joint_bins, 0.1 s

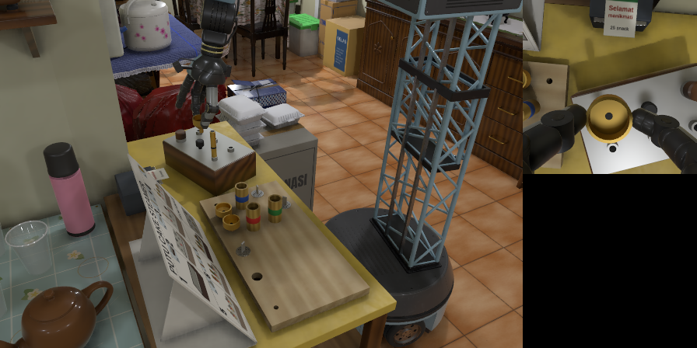R joints 1 55 10 110 100 -6 -21, 722 87 1040, 24 6 -97, 23 -97 0, 41, tips 0 -34 176, 30 99 175, 0 30 178, -30 105 172. Torso joints 849. Camera 828 1239 1595, -20 -81 -55, -97 24 -1

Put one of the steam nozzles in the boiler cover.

138 130 133 128 129 128 107 44 128 128 128 128 128 128 128 128 128 128 128 128 127
